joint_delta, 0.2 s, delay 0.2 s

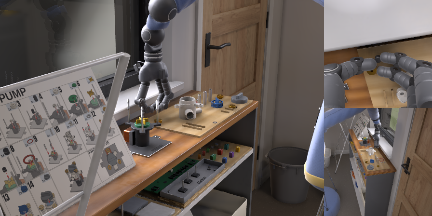R joints 123 12 -127 104 -54 24 -81, 736 16 900, 0 0 -100, -18 -98 0, 3, tips 0 -15 159, 15 13 161, -15 8 159. Torso joints 579. Camera -175 1274 1427, 54 -78 -32, -82 -57 0

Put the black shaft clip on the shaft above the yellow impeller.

R477497585493420497856498t500503499i500495498m500500500
